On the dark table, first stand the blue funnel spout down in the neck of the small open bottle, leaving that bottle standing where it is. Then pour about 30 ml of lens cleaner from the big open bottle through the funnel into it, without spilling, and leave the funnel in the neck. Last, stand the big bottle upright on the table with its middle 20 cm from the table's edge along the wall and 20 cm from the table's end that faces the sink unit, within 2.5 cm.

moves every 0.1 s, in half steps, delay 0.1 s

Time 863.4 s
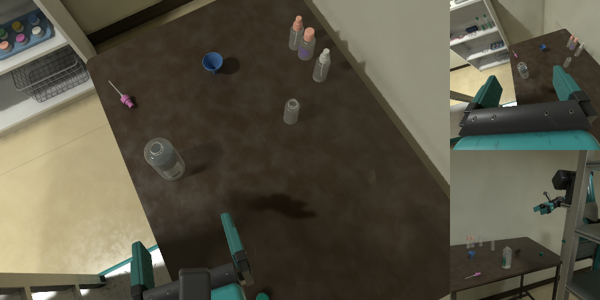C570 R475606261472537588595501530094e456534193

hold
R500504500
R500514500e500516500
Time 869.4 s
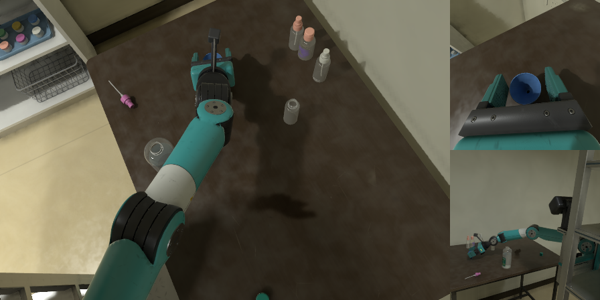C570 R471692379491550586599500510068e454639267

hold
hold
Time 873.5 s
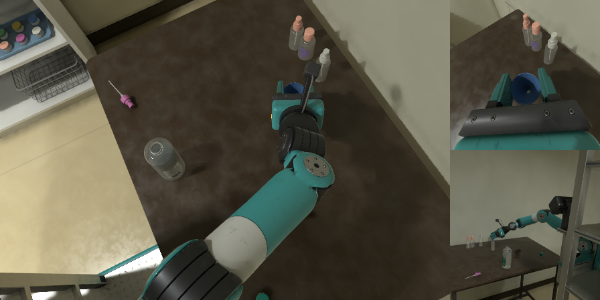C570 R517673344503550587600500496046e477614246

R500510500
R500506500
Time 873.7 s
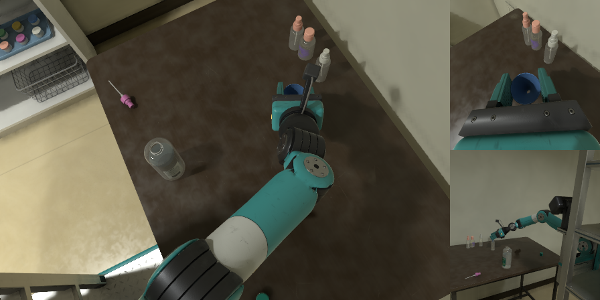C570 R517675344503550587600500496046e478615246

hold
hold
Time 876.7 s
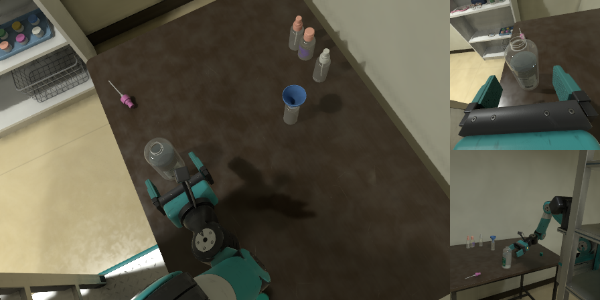C570 R452678302449534579584500555093e475597236

hold
R500500500
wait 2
R491506514500500500497
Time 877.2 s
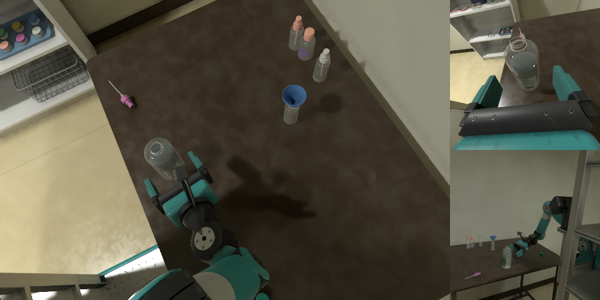C570 R452678302449534579584500555093e475597237

R481512529500500500492
R475518540
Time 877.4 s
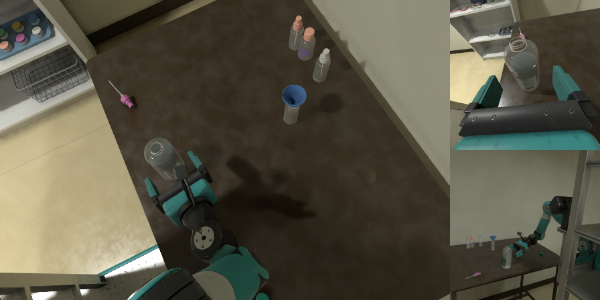C570 R451679303449534579584500555090e475598238

R472518543
R474516538
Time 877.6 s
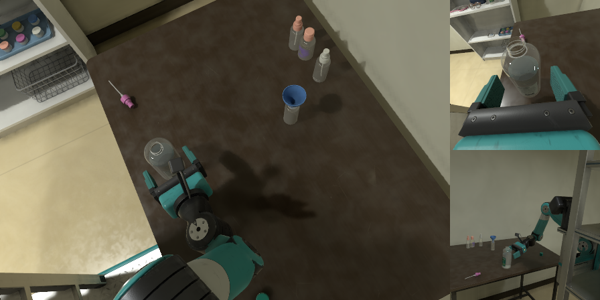C570 R448681307449535579584500555085e473600242

R482510524
R491506514
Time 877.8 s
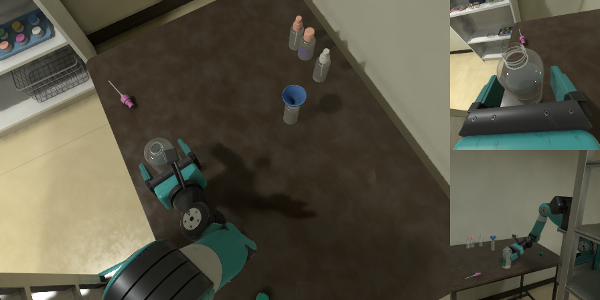C570 R445682312449535579584500555085e470602245

R498502505502500499497
hold
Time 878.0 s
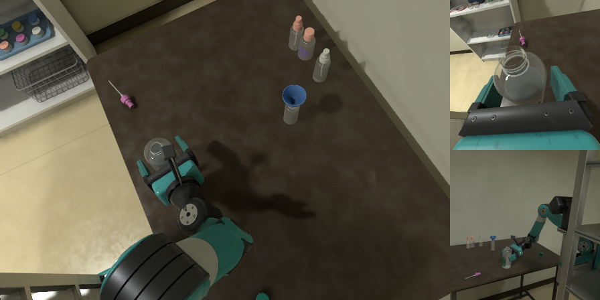C570 R444683314449535579584500555085e469603247

R502500499500500500472
hold
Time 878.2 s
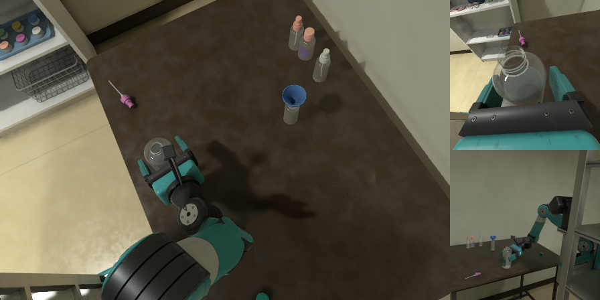C570 R444683314449534579584500555082e469603247

R500500500
hold
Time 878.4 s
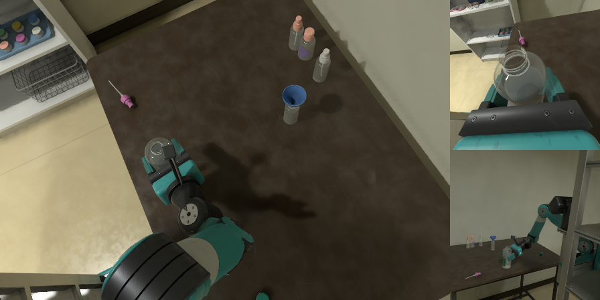C570 R444683314449534579584500555062e469603247

hold
hold
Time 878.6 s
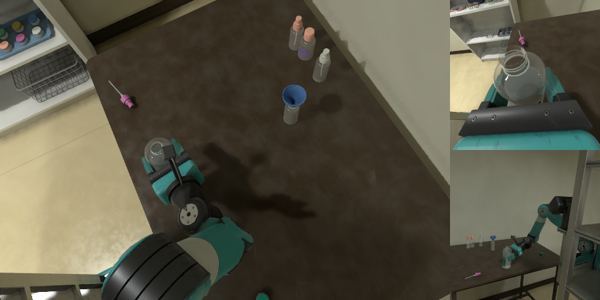C570 R444683314449534579584500555062e469603247

R500482500
R502464499
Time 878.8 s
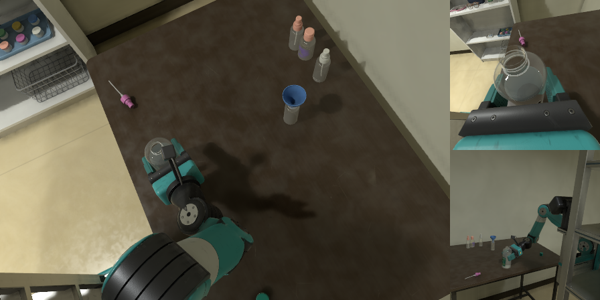C570 R444683314449534579584500555062e469603247

R516450502499504498500
R536448505498510494500
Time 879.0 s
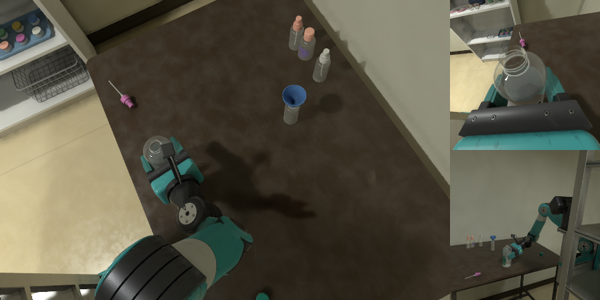C570 R444680314449534579584500555062e468600245

R568462510496520491500
R596484514495526487500
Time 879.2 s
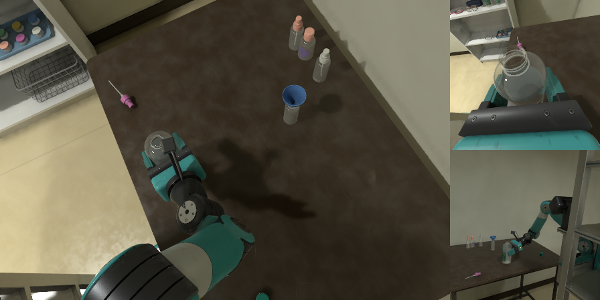C570 R448674314452536580586499552062e467594242

R614494516496530484500
R616496517496532484500
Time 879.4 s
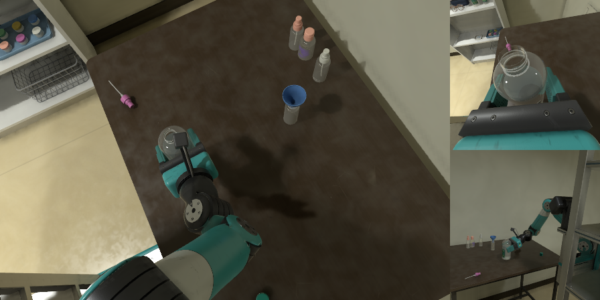C570 R458672316462540583590496543062e468592239

R618498516493534483500
R616498517493532483500
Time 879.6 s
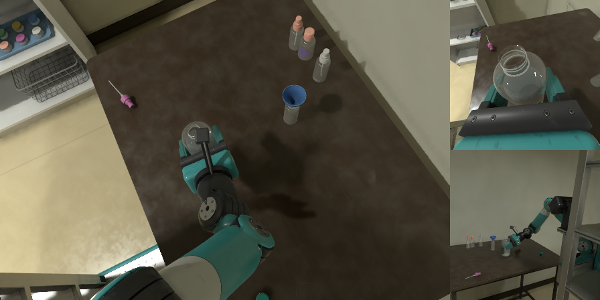C570 R471672317474543587594491533062e469591237

R615496515493532483500
R617498514493534483500
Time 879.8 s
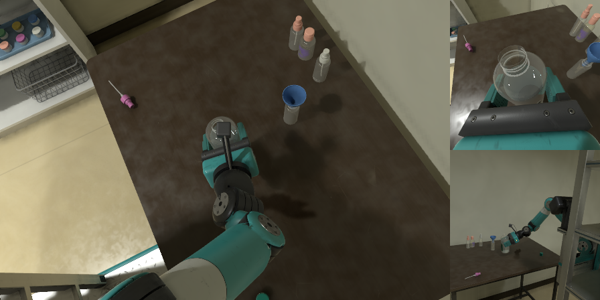C570 R484672319487547588597486522062e470590236

R617496514495534483500
R615498513495532483500
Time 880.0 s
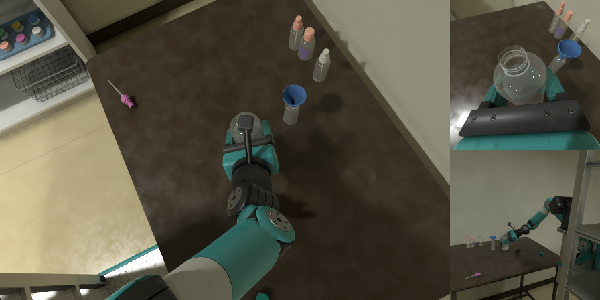C570 R497672321501549587597480510062e470591235

R610496513493530483500
R606496514492530484500
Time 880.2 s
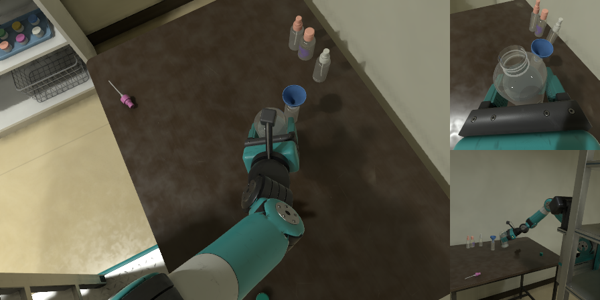C570 R509672322514550585597474499062e471592236

R589496513490526480500
R573498510488522479500
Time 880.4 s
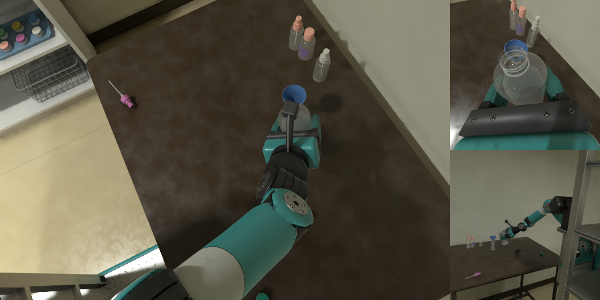C570 R521671323526552581594469489062e472595237

R554498511485516478500
R535498512480512476500
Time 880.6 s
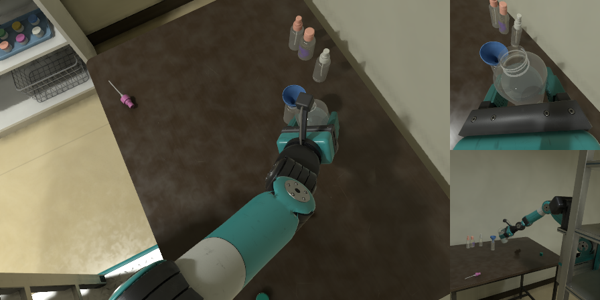C570 R529671324537553576590461483062e472597239

R515496511477508475500
R501496508475504473500
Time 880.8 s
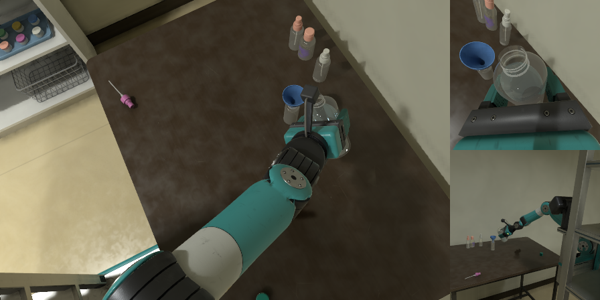C570 R534671326545555570586452483062e471598242

R495498509475500475500
R490498508479500478500
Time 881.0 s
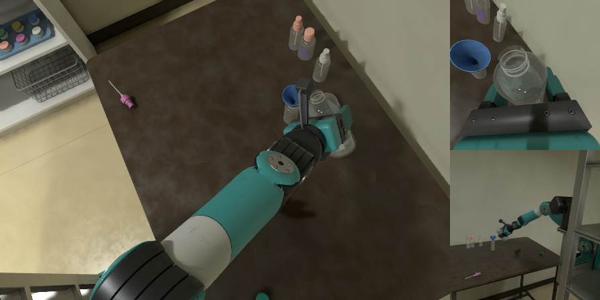C570 R534671326551556565581443486062e468598245

R493500505485500484500
R495500504490500491500
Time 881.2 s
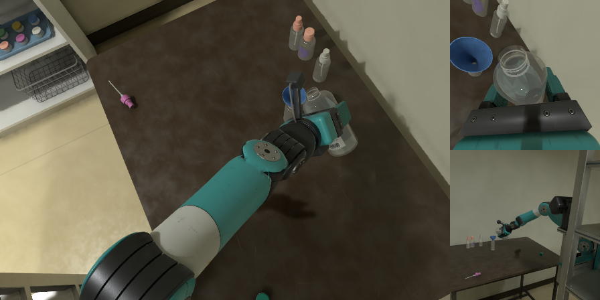C570 R534671327556557560576435491062e465599247

R498500501494500496500
R498498501
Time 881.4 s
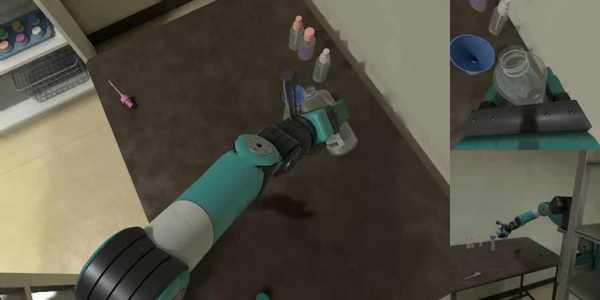C570 R533671328558557558573432494062e464599248

hold
hold
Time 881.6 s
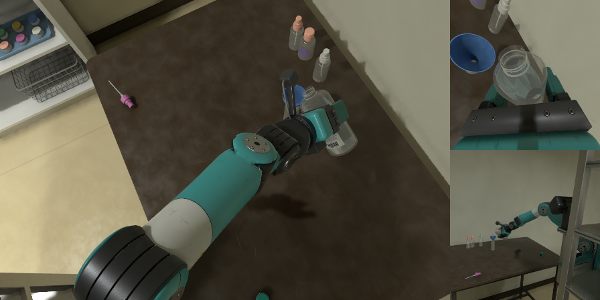C570 R533671328558558557573432495062e464599248

hold
R498496501496500495500
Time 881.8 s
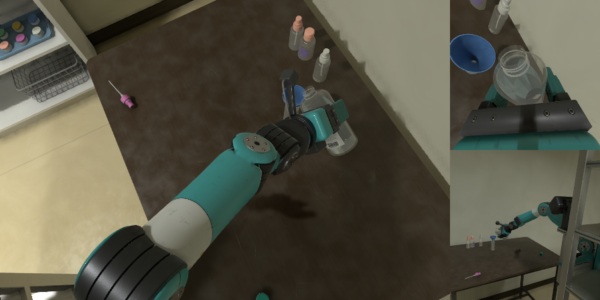C570 R533671328558558557573432495062e464599248

R496494501490500491500
R496494501486500486500
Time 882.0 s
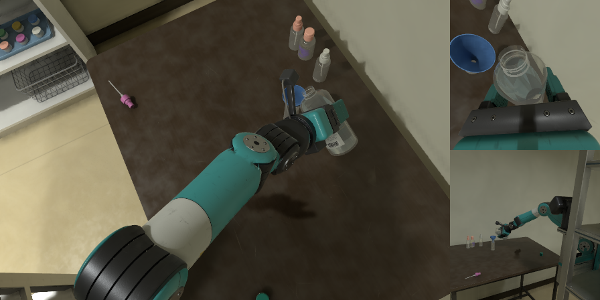C570 R533671328559558557572431495062e463599248

R498494501482500481500
R498494501480500482500
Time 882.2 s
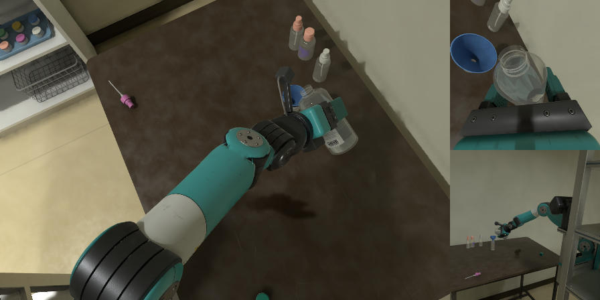C570 R533670328562557554568427499062e462599250

R498494501480500482500
R502496499483500485500
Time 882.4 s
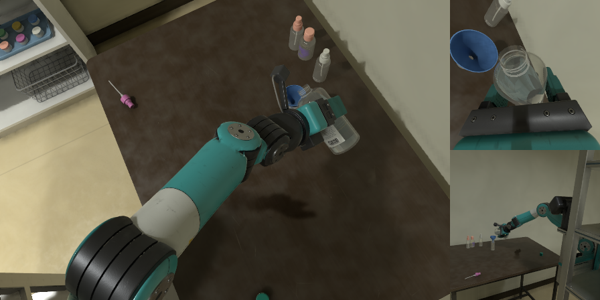C570 R532670328566557549563423505062e460600251

R500498500486500486500
R499496498489502487500
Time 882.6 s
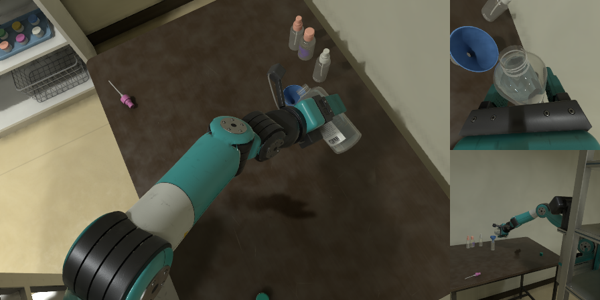C570 R533670328569556546559420510062e459601253

R499494498489500487500
R501494497489500489500
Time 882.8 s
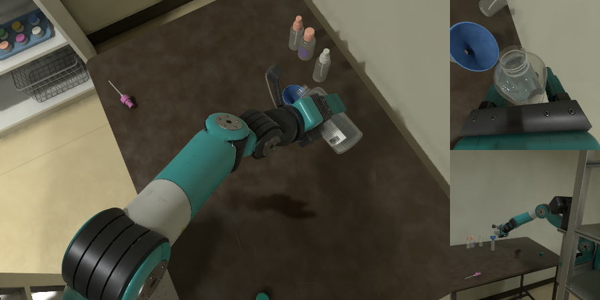C570 R533670328572555543555418514062e458602254

R502496499493500492500
R500498500493500494500
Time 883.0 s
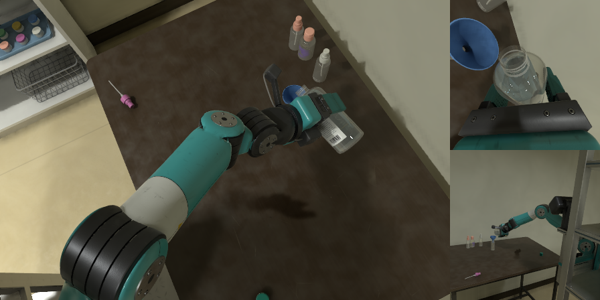C570 R533669328574554541551416517062e457602255

R500498500
R498498501497500497500
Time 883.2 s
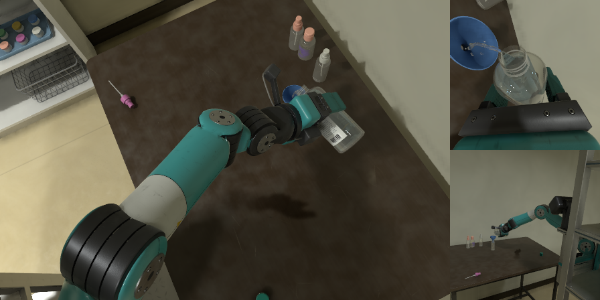C570 R533669328575553539550415519062e457603255

hold
R500498500499500498500
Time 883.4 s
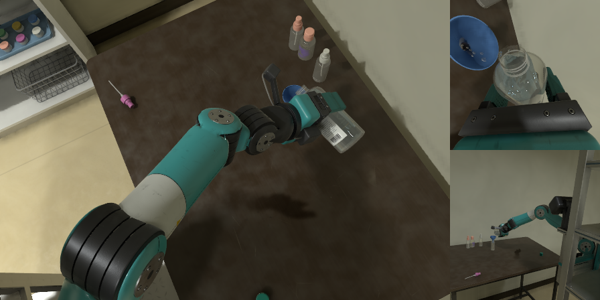C570 R533669328576553539549415520062e456603256

R499496498499500498500
R499498498
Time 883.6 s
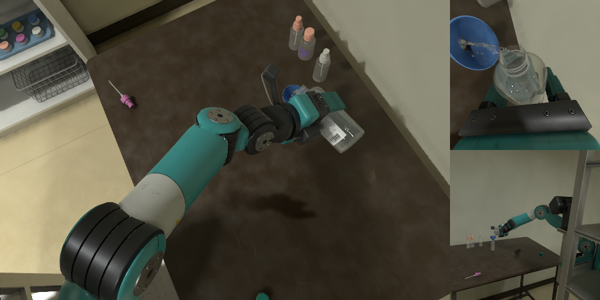C570 R533669328576553539548415521062e456603256

R500498500
hold
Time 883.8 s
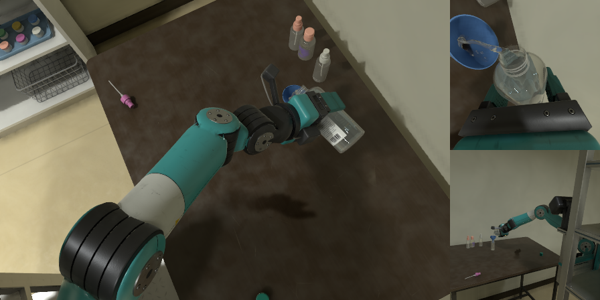C570 R533669328576552538548415521062e456603256

R500498500499500498500
hold
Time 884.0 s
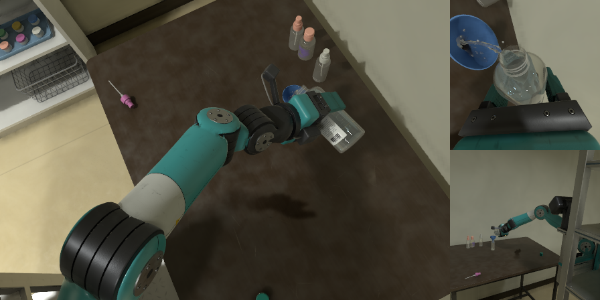C570 R533669328576552538548415521062e456603256

hold
hold
